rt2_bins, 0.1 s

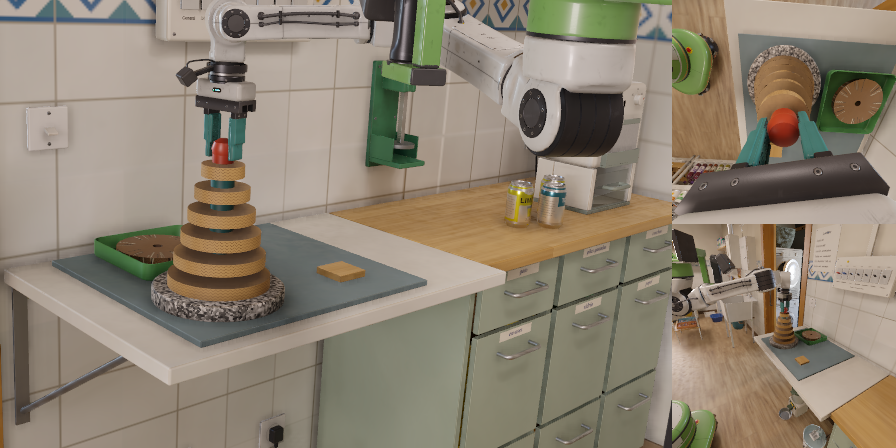R 835 341 284, -1 0 -100, 79 61 0, 40. Base. Camera -682 730 586, 90 -36 -26, -35 -93 7

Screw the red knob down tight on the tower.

0 128 128 128 127 128 94 107 128 128 128
